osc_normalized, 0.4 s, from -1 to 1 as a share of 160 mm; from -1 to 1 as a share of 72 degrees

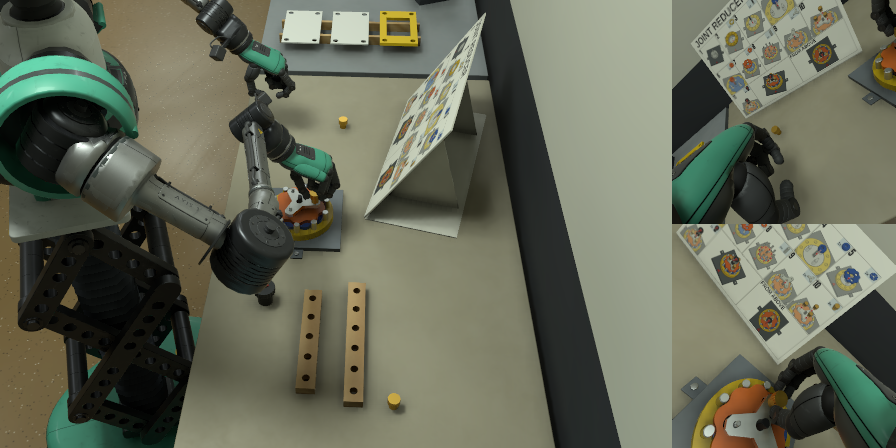R 409 -44 79, 2 -1 -100, 98 -22 2, 14, tips 15 31 124, 23 61 125, 6 60 125, -10 43 56, -22 42 51. L 396 258 100, 1 0 -100, -94 34 -1, 11, tips 17 -28 106, 17 -66 108, 6 -44 74, -10 -40 66, -21 -39 59. Base. Camera 141 -1041 1051, 21 67 -72, 95 -30 0

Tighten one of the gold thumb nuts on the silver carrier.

[-0.006, 0.001, 0.005, -0.001, 0.000, -0.185, 0.66, -0.008, -0.056, 0.013, 0.002, 0.025, 0.004, 0.002, 0.032, 0.010, 0.000, 0.000, 0.000, 0.000, 0.004, -0.003, 0.000, 0.000, 0.000, 0.000, 0.000, 0.000, 0.77, 0.000, 0.000, 0.000, 0.000, 0.000, 0.000, 0.000, 0.000, 0.000, 0.000, 0.000, 0.000, 0.000, 0.000, 0.000, 0.000, 0.000, 0.000]
